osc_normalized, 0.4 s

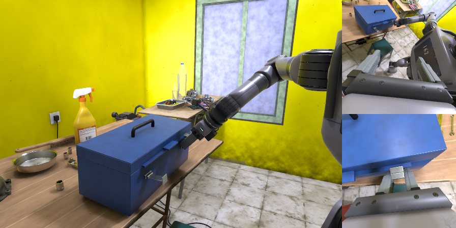R 283 -554 853, 48 -49 -73, -71 -70 1, 30. L 374 90 1216, -27 -81 -53, -95 13 29, 94. Camera 586 190 1170, -30 -92 -25, -95 31 0

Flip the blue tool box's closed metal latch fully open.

[-0.118, 0.124, -0.208, 0.133, 0.129, -0.005, 0.47, 0.000, 0.000, 0.000, 0.000, 0.000, 0.000, -1.00]
